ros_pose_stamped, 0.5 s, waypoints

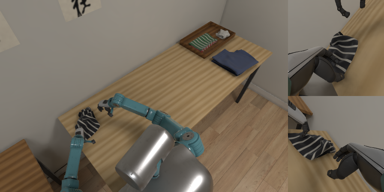R 691 -131 102, 10 3 -99, 94 31 10, 43, tips 15 18 125, 21 76 126, 4 75 125. L 674 76 22, 15 -6 -99, -92 36 -16, 38, tips 15 -20 125, 21 -73 126, 4 -73 125. Base. Camera -69 186 1223, 47 -42 -78, -68 -73 -2
right_pose: {position: {x: 0.6906, y: -0.1309, z: 0.1023}, orientation: {x: 0.586, y: 0.809, z: 0.043, w: 0.030}}
right_gripper: {position: 0.0428}
right_thumb: {thumb_x: 0.0148, thumb_y: 0.0177, thumb_z: 0.1245}
right_index: {index_x: 0.0213, index_y: 0.0755, index_z: 0.1256}
right_middle: {middle_x: 0.0043, middle_y: 0.0755, middle_z: 0.1255}
left_pose: {position: {x: 0.6740, y: 0.0761, z: 0.0221}, orientation: {x: -0.561, y: 0.824, z: -0.065, w: 0.044}}
left_gripper: {position: 0.0380}
left_thumb: {thumb_x: 0.0149, thumb_y: -0.0204, thumb_z: 0.1248}
left_index: {index_x: 0.0212, index_y: -0.0733, index_z: 0.1256}
left_middle: {middle_x: 0.0040, middle_y: -0.0734, middle_z: 0.1254}
base: {forward: 0.0000, left: 0.0000, turn_left: 0.000}

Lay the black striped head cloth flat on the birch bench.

right_pose: {position: {x: 0.6903, y: -0.1310, z: 0.1019}, orientation: {x: 0.587, y: 0.808, z: 0.042, w: 0.030}}
right_gripper: {position: 0.0425}
right_thumb: {thumb_x: 0.0147, thumb_y: 0.0180, thumb_z: 0.1245}
right_index: {index_x: 0.0213, index_y: 0.0761, index_z: 0.1256}
right_middle: {middle_x: 0.0046, middle_y: 0.0762, middle_z: 0.1255}
left_pose: {position: {x: 0.6753, y: 0.0758, z: 0.0126}, orientation: {x: -0.563, y: 0.826, z: -0.026, w: 0.014}}
left_gripper: {position: 0.0291}
left_thumb: {thumb_x: 0.0155, thumb_y: -0.0280, thumb_z: 0.1231}
left_index: {index_x: 0.0213, index_y: -0.0687, index_z: 0.1246}
left_middle: {middle_x: 0.0040, middle_y: -0.0714, middle_z: 0.1254}
